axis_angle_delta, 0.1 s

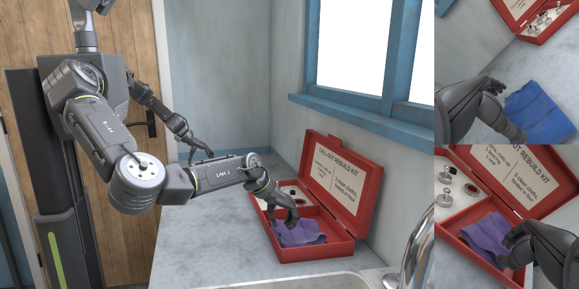R 571 -238 69, 0 0 -100, 100 0 0, 20, tips 13 23 105, 18 55 105, 4 56 105, -11 56 102, -23 58 92. L 369 277 82, 0 0 -100, -100 -1 0, 81, tips 12 11 103, 18 -89 104, 3 -89 105, -11 -90 102, -23 -87 86. Base. Camera 348 -926 514, 8 96 -28, 99 -9 -5

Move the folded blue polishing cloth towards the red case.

right position: -0.1 0.2 1.2; rotation: 0.15 0.96 0.24 0.1; gripper: 2.1; thumb: 0.0 0.0 0.0; index: 0.0 0.0 0.0; middle: 0.0 0.0 0.1; ring: 0.0 0.0 0.0; little: 0.0 0.0 0.0
left thumb: 0.0 0.0 0.0; index: 0.0 0.0 0.0; middle: 0.0 0.0 0.0; ring: 0.0 0.0 0.0; little: 0.0 -0.1 0.0
base: 0.0 0.0 0.0
